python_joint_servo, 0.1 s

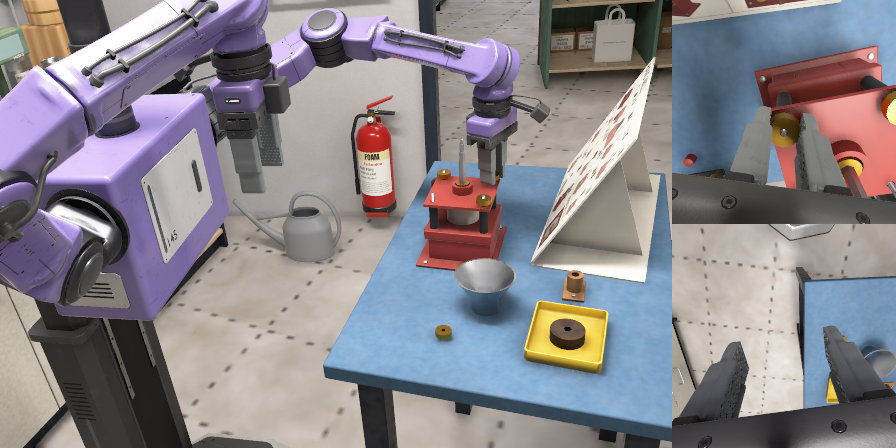R joints 154 45 71 110 95 128 -162, 341 -151 368, 0 0 -100, 0 100 0, 66. L joints 117 38 56 70 -35 -98 -156, 613 292 140, 1 0 -100, -51 -86 -1, 24. Torso joints 670. Base. Camera 634 -855 710, -24 83 -50, 97 22 -11
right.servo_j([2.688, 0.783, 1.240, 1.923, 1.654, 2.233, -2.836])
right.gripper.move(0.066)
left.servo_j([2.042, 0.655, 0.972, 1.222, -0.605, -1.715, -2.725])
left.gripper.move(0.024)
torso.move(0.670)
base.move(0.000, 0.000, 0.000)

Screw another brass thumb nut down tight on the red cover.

right.servo_j([2.689, 0.787, 1.241, 1.928, 1.654, 2.232, -2.833])
left.servo_j([2.066, 0.639, 0.927, 1.218, -0.570, -1.698, -2.447])
left.gripper.move(0.036)
